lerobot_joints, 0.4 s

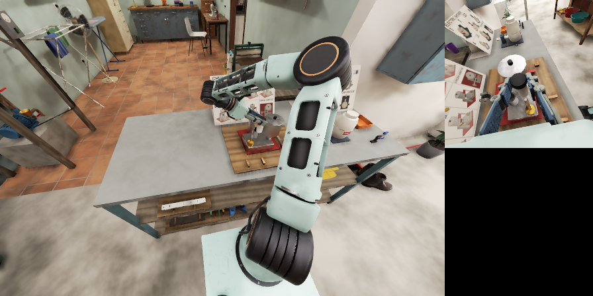R joints -143 -48 -117 104 -86 102 -40, 516 -162 215, 3 -82 -58, -100 -4 1, 36. Torso joints 343. Base. Camera -4 120 656, 64 -12 -75, -19 -98 0
{"j1.pos": -143.3, "j2.pos": -47.6, "j3.pos": -117.1, "j4.pos": 104.3, "j5.pos": -86.2, "j6.pos": 102.1, "j7.pos": -40.4, "grip.pos": 26, "t1.pos": 343.0, "forward.pos": 0.0, "left.pos": 0.0, "turn_left.pos": 0.0}

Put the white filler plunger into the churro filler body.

{"j1.pos": -150.4, "j2.pos": -55.2, "j3.pos": -122.1, "j4.pos": 89.9, "j5.pos": -89.7, "j6.pos": 104.0, "j7.pos": -43.8, "grip.pos": 18, "t1.pos": 343.1, "forward.pos": 0.0, "left.pos": -0.1, "turn_left.pos": 0.0}
